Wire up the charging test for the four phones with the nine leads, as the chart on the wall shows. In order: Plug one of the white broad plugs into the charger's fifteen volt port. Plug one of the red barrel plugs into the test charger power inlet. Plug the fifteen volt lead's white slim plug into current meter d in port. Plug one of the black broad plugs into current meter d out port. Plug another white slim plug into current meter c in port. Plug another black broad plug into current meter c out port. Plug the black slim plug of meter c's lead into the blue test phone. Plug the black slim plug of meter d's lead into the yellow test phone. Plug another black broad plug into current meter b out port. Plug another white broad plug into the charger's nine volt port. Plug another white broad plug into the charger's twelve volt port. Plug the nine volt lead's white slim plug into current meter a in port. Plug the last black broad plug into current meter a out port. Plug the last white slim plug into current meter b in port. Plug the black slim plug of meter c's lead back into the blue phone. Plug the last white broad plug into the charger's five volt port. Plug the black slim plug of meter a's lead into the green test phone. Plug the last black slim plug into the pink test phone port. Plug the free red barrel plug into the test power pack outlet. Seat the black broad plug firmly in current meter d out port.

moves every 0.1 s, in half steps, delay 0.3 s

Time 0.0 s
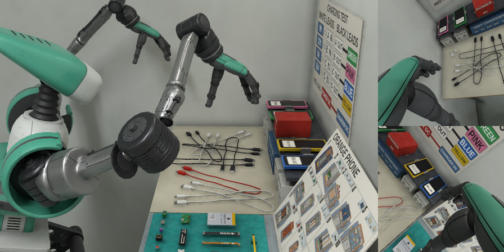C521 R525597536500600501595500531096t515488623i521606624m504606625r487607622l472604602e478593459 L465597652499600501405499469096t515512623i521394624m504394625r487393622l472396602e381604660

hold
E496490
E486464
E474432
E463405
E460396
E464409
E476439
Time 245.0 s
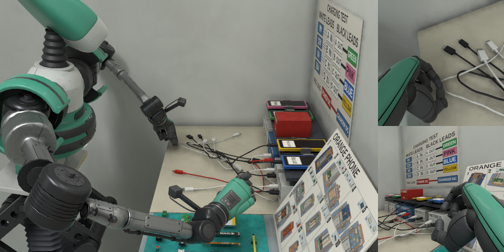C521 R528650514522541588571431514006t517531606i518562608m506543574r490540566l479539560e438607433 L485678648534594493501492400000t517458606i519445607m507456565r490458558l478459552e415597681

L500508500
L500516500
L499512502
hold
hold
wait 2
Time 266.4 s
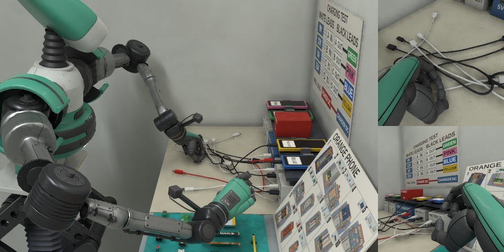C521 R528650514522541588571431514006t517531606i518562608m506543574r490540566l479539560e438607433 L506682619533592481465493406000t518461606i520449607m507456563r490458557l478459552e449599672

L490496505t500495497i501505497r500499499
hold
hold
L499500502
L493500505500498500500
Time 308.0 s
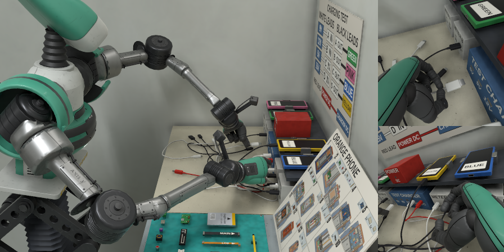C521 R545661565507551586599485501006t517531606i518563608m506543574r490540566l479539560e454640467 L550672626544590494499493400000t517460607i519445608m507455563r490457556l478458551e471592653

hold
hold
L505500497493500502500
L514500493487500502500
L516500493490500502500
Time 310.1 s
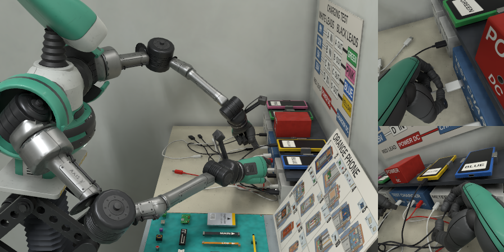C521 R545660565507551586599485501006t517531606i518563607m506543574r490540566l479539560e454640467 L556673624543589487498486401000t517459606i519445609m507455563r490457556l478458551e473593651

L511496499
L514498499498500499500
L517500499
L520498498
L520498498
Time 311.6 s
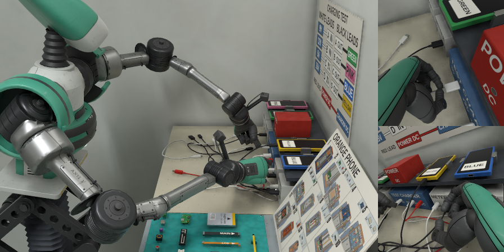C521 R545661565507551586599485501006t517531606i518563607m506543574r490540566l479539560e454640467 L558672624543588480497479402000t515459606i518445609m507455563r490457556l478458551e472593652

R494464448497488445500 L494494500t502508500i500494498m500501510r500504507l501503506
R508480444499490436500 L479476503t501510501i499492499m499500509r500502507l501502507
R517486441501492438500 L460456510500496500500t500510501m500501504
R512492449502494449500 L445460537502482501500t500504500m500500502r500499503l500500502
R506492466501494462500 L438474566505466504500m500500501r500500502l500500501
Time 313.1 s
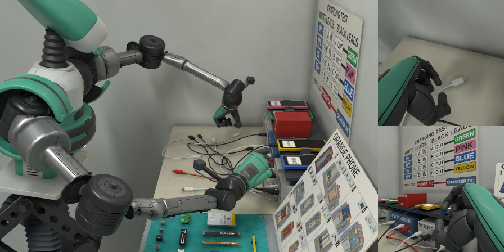C521 R545648546529540587569428510006t517531606i518563607m506543574r490540566l479539560e455623451 L539670665534592518566490426006t518468606i518438608m506457574r490460566l479461559e465593660

hold
hold
R486480501 L498502499502508501500
R469460502 L497502497502516501500
R445450503 L497500497500512500500
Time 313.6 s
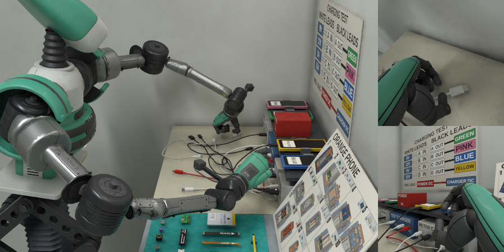C521 R545648546529540587569428510006t517531606i518563607m506543574r490540566l479539560e455623451 L538677670532592522573491432006t518468606i518438608m506457574r490460566l479461559e467597658

R430444506
R435434505
R452426504
R466436505
R478454505
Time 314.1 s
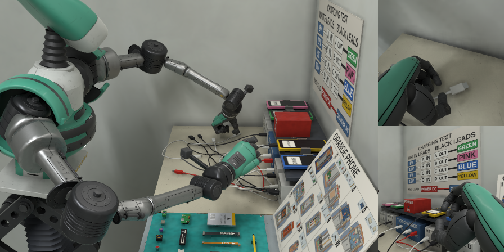C521 R535638547530540587569428510006t517531606i518563607m506543574r490540566l479539560e447624445 L538677670533592520568492427006t518468606i518438608m506457574r490460566l479461559e466596659

R487474502
hold
hold
hold
L505508507
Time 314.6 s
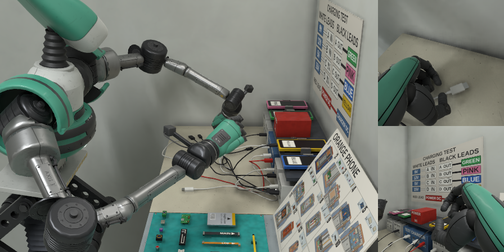C521 R527625548529540587569428510006t517531606i518563607m506543574r490540566l479539560e439631443 L538677670533592520568491427006t518468606i518438608m506457574r490460566l479461559e466596659

L509518511
L509522508500502500500
L503518503
L500514500
L497510500
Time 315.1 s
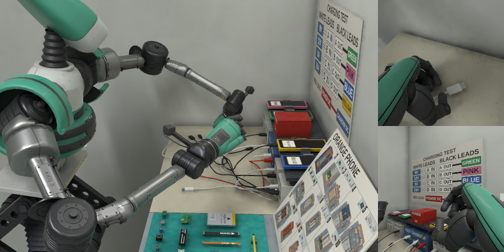C521 R526624548529540587569428510006t517531606i518563607m506543574r490540566l479539560e439631443 L539680671533592520568492427006t518468606i518438608m506457574r490460566l479461559e466597658

hold
L500504500
Li499499501
hold
Lt500498500i500501501
Lt500495500i500504501
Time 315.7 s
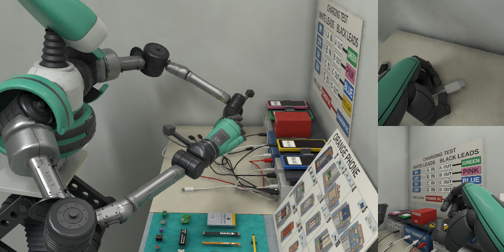C521 R526624548529540587569428510006t517531606i518563607m506543574r490540566l479539560e439631443 L539682671533592520567492427005t518468606i518438607m506457574r490460566l479461559e467599658

hold
Li500504501
Li501504501
Lt500499500i501504501
Lt500499500i500504501
Lt500498500i500504500
Lt500501499i499500500
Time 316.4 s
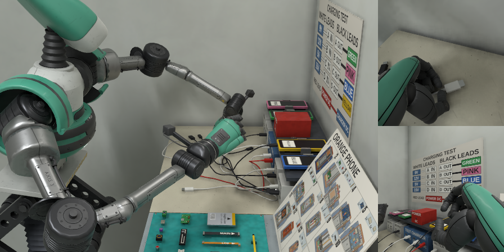C521 R526624548529540587569428510006t517531606i518563607m506543574r490540566l479539560e439631443 L539682671533592520567492426000t518463607i519443607m506457574r490460566l479461559e467599658

Lt500497497i500504498m500500499r500500499l500500499
Li501504498m500500498r500500498
Ll500499498
Lt501496499m500500498r500499498
Lt501495498i501504498m500500498r500499498l501499498
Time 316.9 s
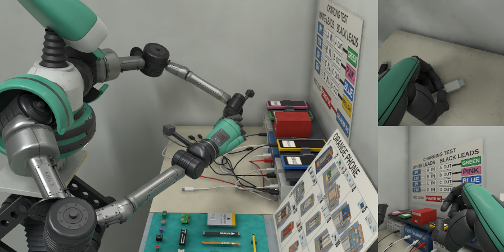C521 R526624548529540587569428510006t517531606i518563607m506543574r490540566l479539560e439631443 L539682671533592520567492427000t518463606i519447607m506457574r490460566l478461559e467599658

Lt501494498i501505498m500500498
Lm500500498r500500498
Lt500493497i500506497l500500499
R505502504 L500496500t500492496i500507496
R527514518497502500500 L500466497
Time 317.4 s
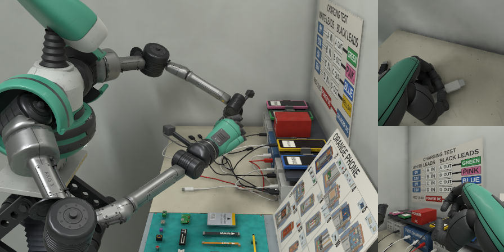C521 R526624548529540587569428510006t517531606i518563607m506543574r490540566l479539560e439631443 L539682671533592519567492426000t518463606i520447607m506456571r490459563l479460557e467599657

R552528531494502500500 L500432487500504500500t501491495i502508495m500500499r500499499l500500499
R573540544490502502500 L504416459500518500500t501490495i502509495m500500498r500499498
R583544550489504501500 L507420427500532500500i502510494l500500498e488458511
R573540544490504502500 L509448397500542500500t502489494i501511493m500499498
R555530528493504502500e540494545 L509480382500548500500t502488494
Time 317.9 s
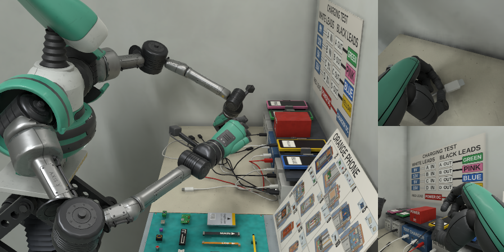C521 R532628551530542586569429511006t517531606i518563607m506543574r490540566l479539560e444632447 L539675670533592519566491426000t517462606i519447608m506457569r490459561l479460556e466596660

R531516513e518500526 L511498373500552500500t502488493i502512492
R510506503497502500500e504504511 L513502371499552502500t502487493i503513492r500500499
R501500498e499506502 L520516378499550502500t502488493i502512492m500500498r500499498l500499499
Re497506500 L530530391500544500500t502490494i502510493m500500497l500499498
L535540422500532500500t502489494i502511493r500499498
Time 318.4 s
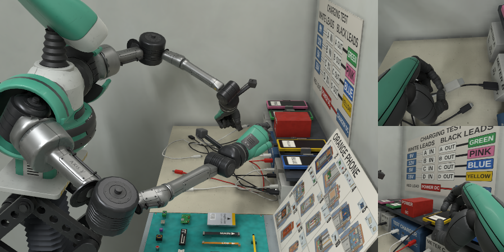C521 R548636561531548582570430514006t517531606i518563607m506543574r490540566l479539560e457628459 L542664643538592505533491406000t517462606i519447609m506456567r490458560l478460554e466589659

L533538452498520499500t502487492i502513491r499499498l500499498
L518526479498510499500t503485491i504515489m500499499
L507508495t503483490i504516488
Lt502485491i503515489
Lt502489494i503511493m500500499r500500499
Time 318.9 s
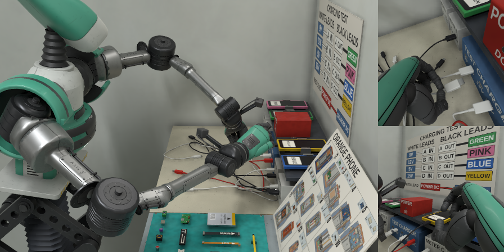C521 R548637561531548582571431514006t517531606i518563607m506543574r490540566l479539560e457629459 L549672618537593492499491400000t517462606i519447609m506456564r490457557l478459552e475591648

L500500500499500502500t502490494i502511493
L507498495501500508500
L515498492500500516500
L518498492500500513500
L517498496501500508500
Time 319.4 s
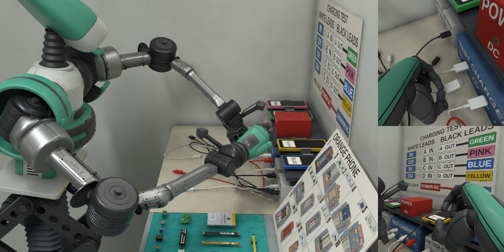C521 R548636561531548582571431514006t517531606i518563607m506543574r490540566l479539560e457629459 L550673617537593491498491400000t517462606i519447609m507455563r490457556l478458551e475592648

L513498498
L508498499
L506500500
L506500500
L506500500
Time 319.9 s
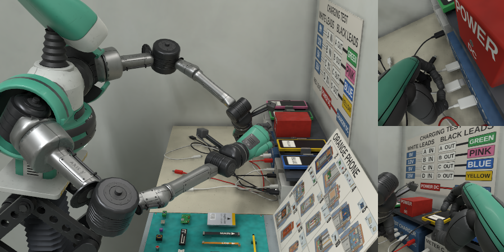C521 R548637561531548582571431514006t517531606i518563607m506543574r490540566l479539560e457629459 L554673615528596491499491400000t517462606i520447609m506455562r490457556l478458551e478593642

L507498501
L509496502t502487493i501513491
L510496501t503485491i502514489
Lt504483490i502516488
L507498501500500500500t505482488i503518486
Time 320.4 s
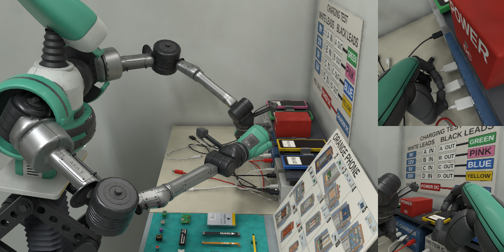C521 R548636561531548582570430514006t517531606i518563607m506543574r490540566l479539560e457629459 L555673615528596491499491400000t517462606i520447609m506455562r490457556l478458551e479593641

Lt506480486i505520484
Lt506479485i505520483
L506498502
L495498503t506479486
L486498504
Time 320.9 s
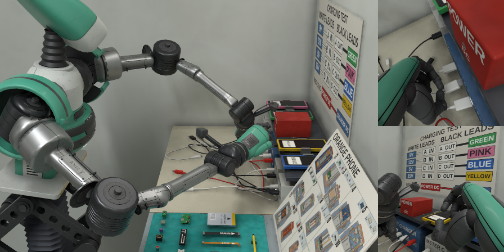C521 R548636561531548582570430514006t517531606i518563607m506543574r490540566l479539560e457629459 L555673615528596491498491400000t515462606i519447609m507455562r490457556l478458551e479593641

L486500501
Lt505483489i504517487
L497498500t504487492i503513490m500500499r500499499l500499499
Lt504490494i503511492
Ll501500500
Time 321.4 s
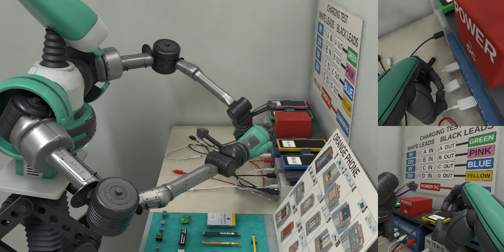C521 R548637561531548582571431514006t517531606i518563607m506543574r490540566l479539560e457628459 L554673616528596491498491400000t516462607i519447609m507455562r490457556l478458551e478593643

Lm500500501
L500502500499500502500
L502504501500500503500
L504502501500500503500
L506500500
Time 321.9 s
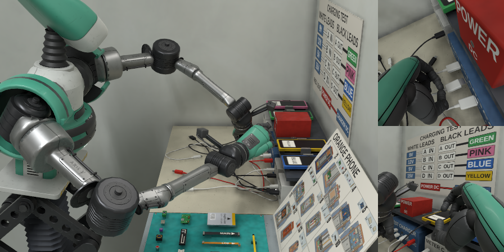C521 R548636561531548582571431514006t517531606i518563607m506543574r490540566l479539560e457628459 L553672616528596491498491400000t518462607i519447609m507455562r490456555l478458550e478592643

L507498498
L507498498
L507498498
L508498499t502487493i503512492r500501501
L511496499t502485491i503514490
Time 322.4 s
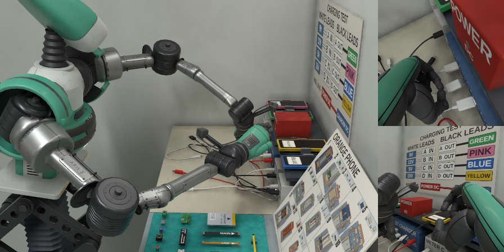C521 R548636561531548582571431514006t517531606i518563607m506543574r490540566l479539560e457629459 L555673616526596491499491400000t518462607i519447609m507455562r490456555l478458550e479593642

L513496500t503483490i504516488
Lt504482488i504518486
Lt505480486i505520484
Lt505479486i505521483
hold
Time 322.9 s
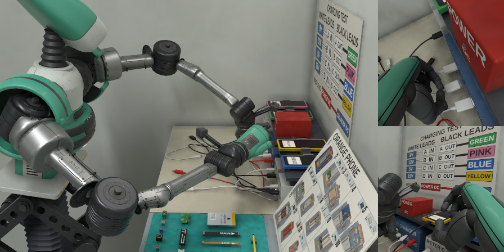C521 R548636561531548582570430514006t517531606i518563607m506543574r490540566l479539560e457629459 L555673616526596491499491400000t516461606i519447609m507455562r490457556l478458550e479593641

hold
L503498497
L498498499
hold
Lt505481488i505520484
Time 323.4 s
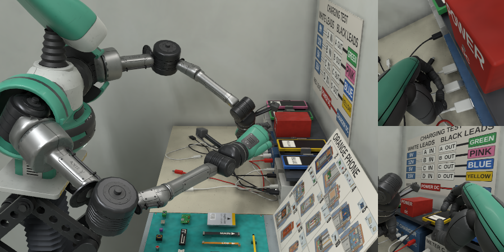C521 R548636561531548582570430514006t517531606i518563607m506543574r490540566l479539560e457629459 L555673616526596491499491400000t515461606i519447610m507455562r490457556l478458550e479593641

L500498500t504484490i504517486r500499499
Lt504485491i504517487
Lt504490494i503513491m500500499
Li503512491
L499498502
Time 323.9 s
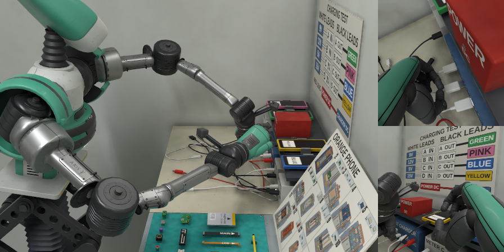C521 R548636561531548582570431514006t517531606i518563607m506543574r490540566l479539560e457628459 L555673616526596491499491400000t515461606i519447610m507455562r490457556l478458550e479593641

L496494505504502498500m500500501
L496490507507502498500
L496494505506500500500
L499498502
hold
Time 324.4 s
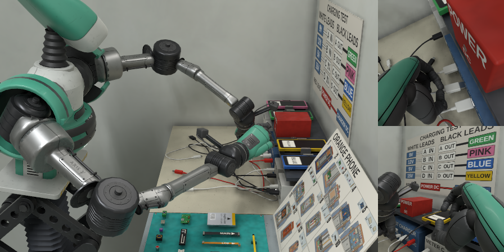C521 R548637561531548582571431514006t517531606i518563607m506543574r490540566l479539560e457629459 L555672616527596492498492400000t516461606i519447610m507455562r490456555l478458550e479593642

hold
hold
hold
L498500499
hold
L498500499
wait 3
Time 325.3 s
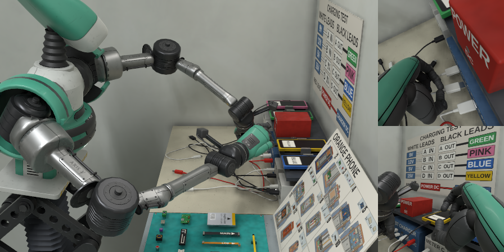C521 R548636561531548582571431514006t517531606i518563607m506543574r490540566l479539560e457629459 L555672617527596494498495400000t516461606i519447610m507455563r490456555l478458550e479592642

L500496500
L500494500
L500494500
L503496500
L506498500
L506500500
L504500498
L505500497500498500500
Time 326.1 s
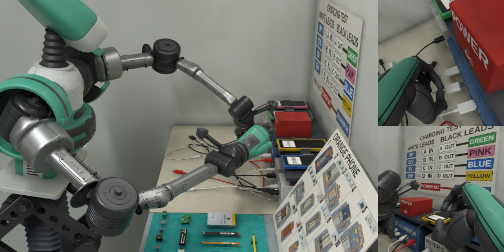C521 R548636561531548582570431514006t517531606i518563607m506543574r490540566l479539560e457629459 L555671617527596494498495400000t516461606i519447610m507455563r490456555l478458550e479592641

L507500498500496500500i503513490
L508500497500494500500t503487493i503515489
Lt504485492i504517487
Lt504484490i504518485
L507500498t505482488i505520483
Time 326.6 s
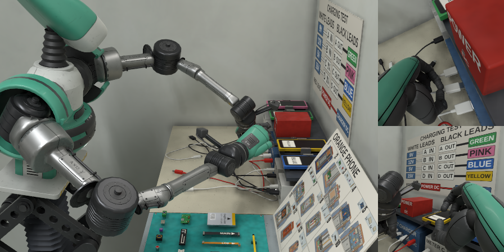C521 R548636561531548582570430514006t517531606i518563607m506543574r490540566l479539560e457629459 L556671617527596495499495400000t516460606i519447610m507455563r490456555l478458550e479593640

Lt505480487i505522482
hold
hold
L507502495498496499500
L507504492498492499500
L509504492500494500500
